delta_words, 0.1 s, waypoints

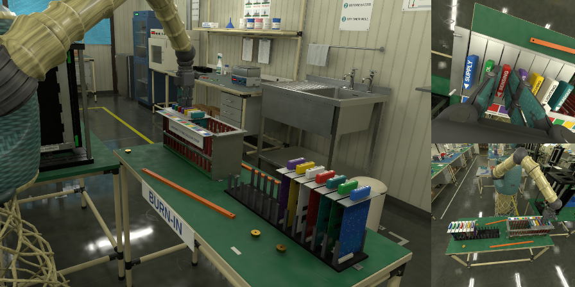R -126 322 1503, 0 100 0, 54 0 -84, 17. Base. Camera 538, 1 32 95, 100 -4 0

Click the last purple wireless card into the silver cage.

R up 40 near 10 tipaway 0 B500500499
